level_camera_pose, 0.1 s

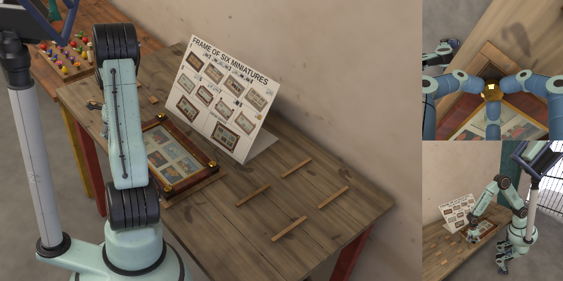R -308 1036 1109, -1 100 0, 69 0 73, 21, tips 0 -19 132, 16 8 132, -15 10 133. Base. Camera 1075, 1 69 72, 100 -1 0
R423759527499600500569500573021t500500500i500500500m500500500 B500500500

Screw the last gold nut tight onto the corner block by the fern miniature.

R423759527499600500594501533006t500503498i492497495m506495496
